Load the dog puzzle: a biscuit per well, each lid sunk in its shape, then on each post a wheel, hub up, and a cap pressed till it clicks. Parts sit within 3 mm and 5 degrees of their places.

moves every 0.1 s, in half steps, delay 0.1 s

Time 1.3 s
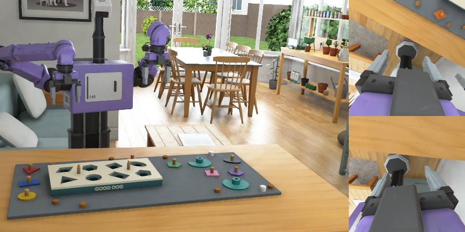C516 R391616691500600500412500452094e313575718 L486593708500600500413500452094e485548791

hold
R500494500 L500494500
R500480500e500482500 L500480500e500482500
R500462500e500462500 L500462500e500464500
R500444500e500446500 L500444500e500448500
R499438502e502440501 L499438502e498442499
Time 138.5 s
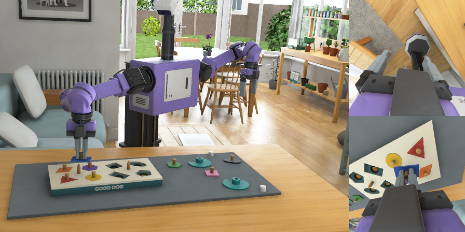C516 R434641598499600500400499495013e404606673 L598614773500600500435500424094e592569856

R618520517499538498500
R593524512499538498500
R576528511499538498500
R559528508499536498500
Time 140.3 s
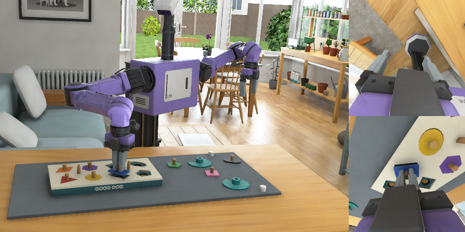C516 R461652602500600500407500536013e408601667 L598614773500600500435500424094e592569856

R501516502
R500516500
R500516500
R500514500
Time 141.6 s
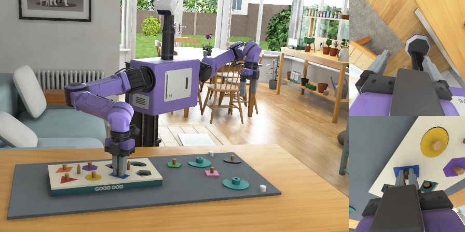C516 R461657602500600500407500536026e408601667 L598614773500600500435500424094e592569856

R500500500
R500490500
R500474500
R504458501
R512448505500498500500
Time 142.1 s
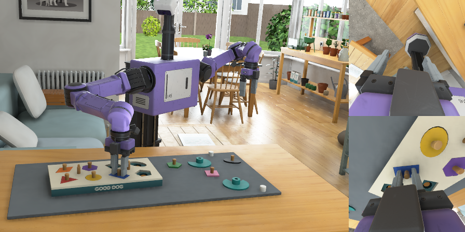C516 R461656602500600500407500536026e408601667 L598614773500600500435500424094e592569856

R526448511500494500500
R542456517500490500500
R564464525500488500500
R584474531502488499500
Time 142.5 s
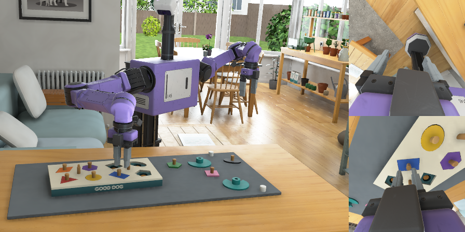C516 R465647604500600499406500533026e410599666 L598614773500600500435500424094e592569856

R603482538502488499500
R622490545502488499500
R634496552500488500500
R642500556500488500500
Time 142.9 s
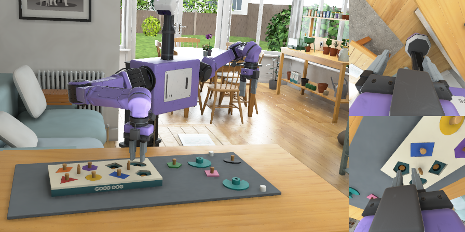C516 R479644609500600500404500527026e414596662 L598614773500600500435500424094e592569856

R644504557499488498500
R644508555499488498500
R644512555499488498500
R644514555499488498500
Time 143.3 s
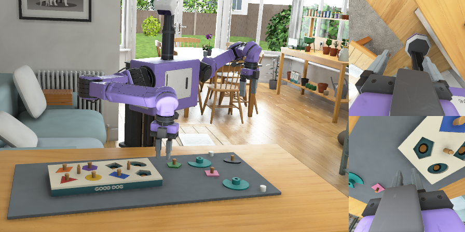C516 R504645618499600500402499520026e430587652 L598614773500600500435500424094e592569856

R644516555501488498500
R644518555501488498500
R636520551499488498500e620480483
R621520548499488498500e610488490
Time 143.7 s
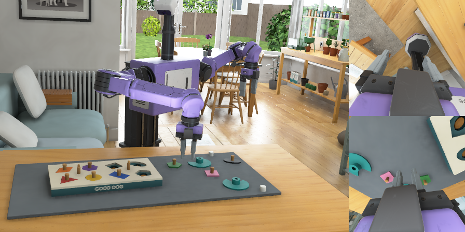C516 R527647627499600500401499514026e450581648 L598614773500600500435500424094e592569856

R599520537499488498500e593498495
R576520530499488498500e568504498
R554520519499490498500e548506500
R535520513499492498500
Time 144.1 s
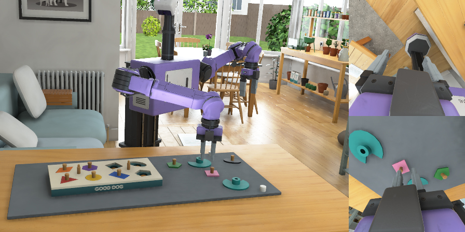C516 R542650632499600500400499508026e461580647 L598614773500600500435500424094e592569856

R521518506499494498500
R509516503
R502512499
hold
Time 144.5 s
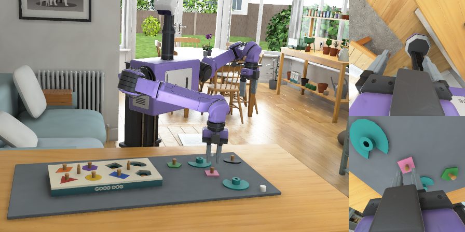C516 R546653634500600500400500504026e465581647 L598614773500600500435500424094e592569856

hold
R500500500
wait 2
R500514500
R498530501
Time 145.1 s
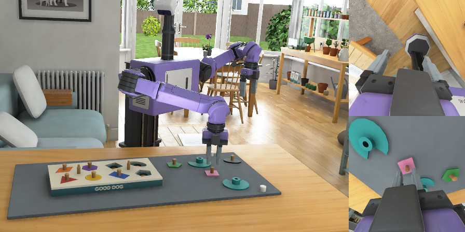C516 R546654634500600500400500504026e465582647 L598614773500600500435500424094e592569856

R498544501
R498546501
R499538498
R500526500
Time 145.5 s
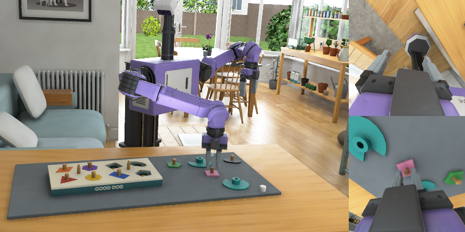C516 R546661634500600500400500504026e466584647 L598614773500600500435500424094e592569856

R500516500
hold
R500502500
R500500500502500499474
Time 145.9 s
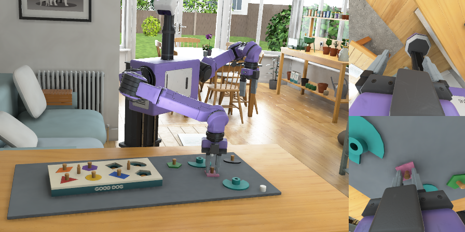C516 R546663634500600500400500504026e467584647 L598614773500600500435500424094e592569856

hold
hold
hold
R498496501
